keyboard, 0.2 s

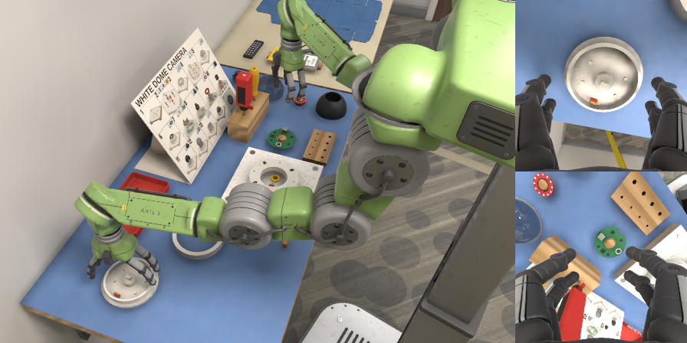R 107 858 1160, 0 100 0, 40 0 -92, 64, tips 18 -40 146, 18 40 147, -18 40 147, -18 -40 147. L -301 979 597, 0 100 0, 99 0 -11, 126, tips 18 73 147, 18 -73 147, -18 -73 147, -18 73 147. Base. Camera 1042, 1 72 69, 100 -2 0

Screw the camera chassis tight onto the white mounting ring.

L> d1 f1
